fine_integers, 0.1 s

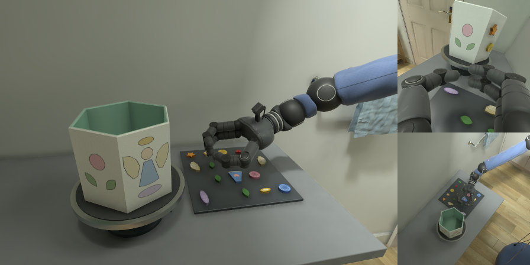R 744 -168 125, 10 96 -26, 99 -6 16, 16, tips 0 -20 158, 15 18 160, -15 18 160. Camera 346 129 408, 76 -50 -42, -54 -84 2
74400,-16837,12467,-14047,-14837,-12398,1574,0,-1992,15824,1517,1819,15977,-1517,1845,15998

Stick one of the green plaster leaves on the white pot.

74907,-17343,10968,-13883,-18128,-10934,1599,0,-2011,15884,1517,1837,16049,-1517,1862,16057
